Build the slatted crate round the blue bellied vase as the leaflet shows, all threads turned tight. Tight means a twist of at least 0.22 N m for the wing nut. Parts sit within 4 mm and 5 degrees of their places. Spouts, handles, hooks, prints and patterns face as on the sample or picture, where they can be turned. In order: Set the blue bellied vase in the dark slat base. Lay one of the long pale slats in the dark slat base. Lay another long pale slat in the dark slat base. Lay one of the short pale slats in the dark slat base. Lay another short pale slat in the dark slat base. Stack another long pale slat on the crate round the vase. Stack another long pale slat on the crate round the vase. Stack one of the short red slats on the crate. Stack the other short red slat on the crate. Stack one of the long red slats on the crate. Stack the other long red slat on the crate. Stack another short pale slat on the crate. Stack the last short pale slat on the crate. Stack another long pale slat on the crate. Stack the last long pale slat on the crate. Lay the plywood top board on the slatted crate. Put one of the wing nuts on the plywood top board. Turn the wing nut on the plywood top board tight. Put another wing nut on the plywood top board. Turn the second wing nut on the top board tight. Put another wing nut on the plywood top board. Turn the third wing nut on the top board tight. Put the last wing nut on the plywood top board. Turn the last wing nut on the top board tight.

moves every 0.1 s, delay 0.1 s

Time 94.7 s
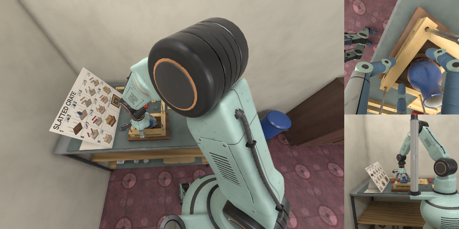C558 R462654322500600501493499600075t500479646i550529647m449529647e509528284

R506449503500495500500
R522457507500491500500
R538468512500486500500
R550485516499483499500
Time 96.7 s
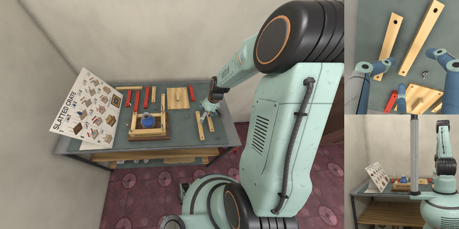C558 R555664352499600499400499508075t500479646i550529647m449529647e554529303

R519520507501493499500
R509511503
hold
R500500500
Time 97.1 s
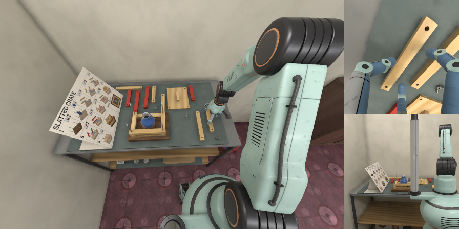C558 R564673355499600500400499496075t500479646i550529647m449529647e559536309

hold
R499501500
R498508500
R497515499
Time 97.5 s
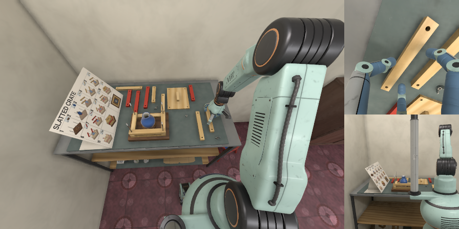C558 R564673355500600500400500496075t500479646i550529647m449529647e559536309

R497517499
R499514499
R500508500
hold
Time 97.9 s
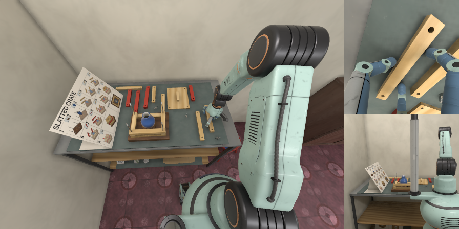C558 R563680354500600500400500496075t500479646i550529647m449529647e559540313

R500500500
hold
Rt500504501i493495500m507496500
Rt500508498
Rt500508498i493495500m507496500
Rt500510496i494496500m507496500
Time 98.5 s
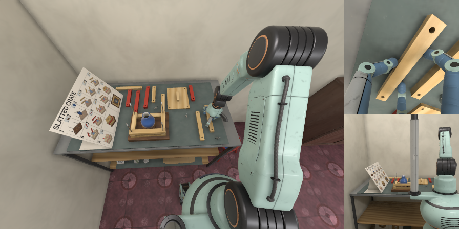C558 R563680354500600500400500496063t500484646i544526647m455526647e559540313

Rt500508497i494496500m506496500
Ri494496500m507495500
Rt500506498m505494499
Ri497495499m503495499
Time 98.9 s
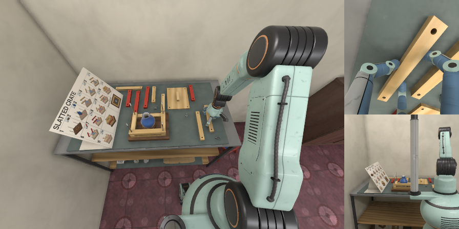C558 R563680354500600500400500496057t500488645i541525647m459526647e559540313

Ri499496500m501495500
Ri500496500m499496500
hold
hold
R500489500
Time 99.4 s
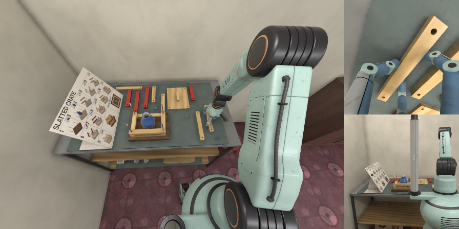C558 R563680354500600500400500496056t500487646i541526647m459525647e559540313

R499477500
R496467499
R490460499
R480455500
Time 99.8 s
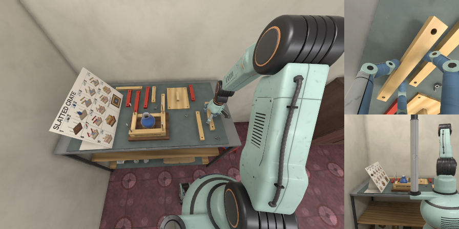C558 R562669354500600501400500496056t500487646i541526647m459525647e558534308

R470454500499499500500
R462459499499496500500
R456463499500492500500
R452467500500484500500
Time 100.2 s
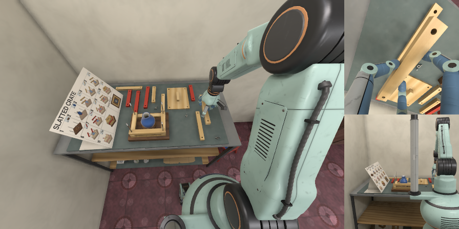C558 R548650354500600500400500492056t500487646i541526647m459525647e551524296

R450471500499476500500
R448473500499470501500
R447476500500467501500
R445479500500465501500
